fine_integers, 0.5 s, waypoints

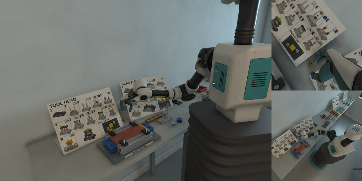R 427 -473 119, 0 -8 -100, 80 -60 5, 37, tips 15 21 124, 24 72 125, 6 73 125, -10 40 66, -22 39 60. Base. Camera 489 625 664, -11 -93 -35, -99 13 -4
42682,-47321,11930,27525,13645,-472,3670,1496,2108,12435,2369,7242,12518,643,7313,12513,-1022,3990,6605,-2162,3870,5975,0,0,0

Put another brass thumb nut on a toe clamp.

46104,-52818,5066,27628,14817,-1767,3663,1493,2048,12462,2351,7271,12516,578,7255,12511,-1031,4014,6551,-2137,3865,5977,-8,-9,1
